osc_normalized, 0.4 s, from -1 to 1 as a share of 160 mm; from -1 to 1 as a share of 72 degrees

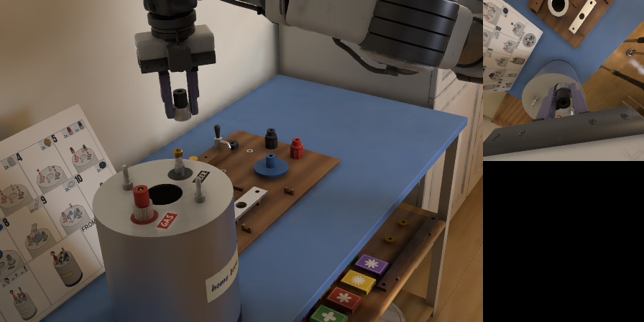R 671 230 354, 0 0 -100, -79 -62 0, 27. Base. Camera 215 1001 776, 36 -78 -51, -92 -39 -5

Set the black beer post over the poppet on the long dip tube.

[-0.054, 0.225, -0.096, 0.004, -0.002, 0.108, 0.99, 0.000, 0.000, 0.000]
